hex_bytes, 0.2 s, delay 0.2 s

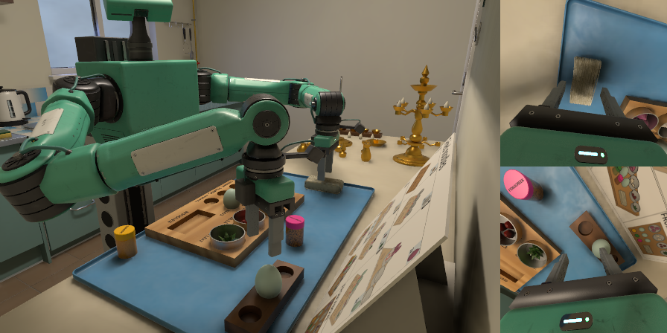R 19 300 506, 0 100 1, 49 1 -87, 62. L 226 343 962, 0 100 -1, -47 0 -88, 70. Camera 401, 0 32 95, 100 1 0

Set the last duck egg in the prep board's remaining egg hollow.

7DF85A8148008008006FA8008008008008008005E0
